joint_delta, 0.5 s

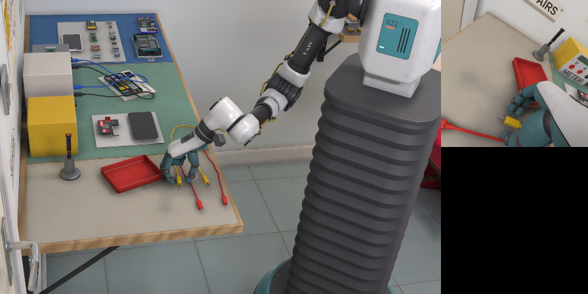R joints 0 19 100 -12 -76 64, 427 -413 15, 10 3 -99, 53 -85 3, 29, tips 15 24 124, 24 68 125, 6 69 125, -10 40 66, -21 39 59. Torso joints 436. Base. Camera 1591 239 1020, -75 -35 -56, -47 88 8

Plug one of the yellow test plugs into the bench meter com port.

R482522509518505512496t500503500i500498500m500496500r500500499l499500499 B500500500
